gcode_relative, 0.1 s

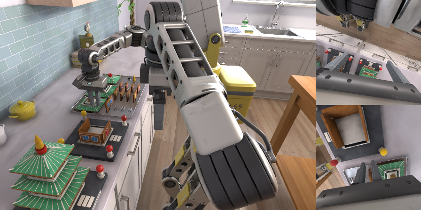R 476 -71 1026, 1 0 -100, 99 -13 1, 17. L 200 259 1233, 0 0 -100, 0 100 0, 110. Base. Camera 206 669 1516, -1 -84 -55, -100 -2 4

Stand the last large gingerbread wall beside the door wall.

T1 G91 G1 X-6.3 Y-26.5 Z-0.9
